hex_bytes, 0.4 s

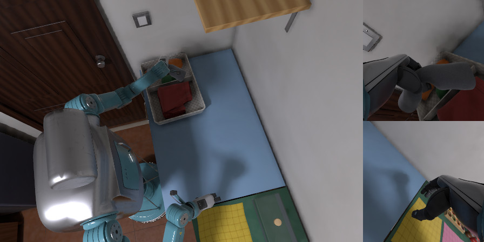R 36 1051 31, 10 99 4, 94 -11 32, 54, tips 15 12 125, 21 81 126, 4 81 125. L -164 1050 744, -2 99 12, 10 12 -99, 16, tips 14 -30 125, 21 -61 126, 4 -61 125. Base. Camera 2044, -7 93 37, 100 7 0

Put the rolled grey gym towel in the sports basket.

80080080080080080070280080080080080080080080080079060589E8007D06C4FE1800800800800800800800800800800800800
